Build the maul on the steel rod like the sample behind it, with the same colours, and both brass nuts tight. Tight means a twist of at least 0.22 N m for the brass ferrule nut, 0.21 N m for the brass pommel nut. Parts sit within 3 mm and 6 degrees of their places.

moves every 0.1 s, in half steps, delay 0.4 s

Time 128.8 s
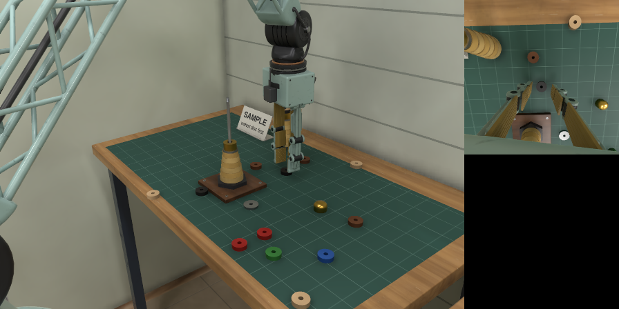C525 R534626514500600500543500410055e482461445

R500500500500500500464
hold
hold
hold
hold
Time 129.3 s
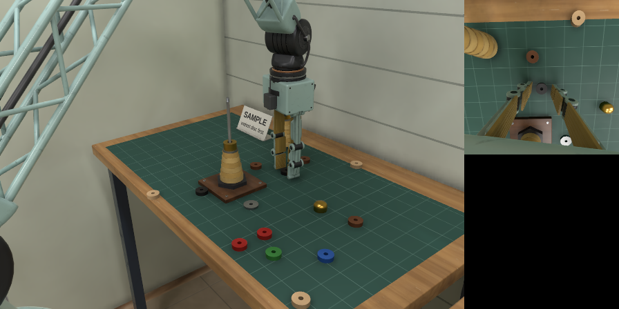C525 R534627514500600500543500410055e482462445

hold
hold
hold
R500488500500498500500
R498474501500494500500
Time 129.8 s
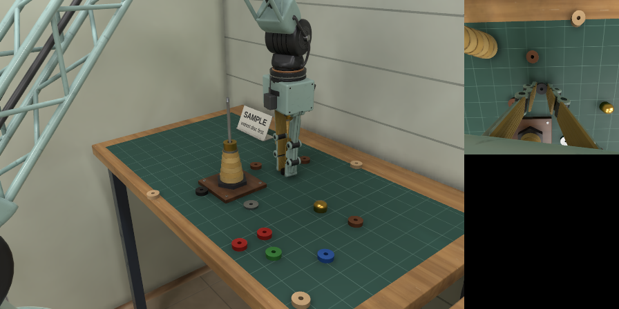C525 R534627514500600500543500410028e482462445

R496448500500490500500
R492428497500486500500
R480410489500482500500
R468406488500480500500
R460402485498480501500
R459404483496478502500
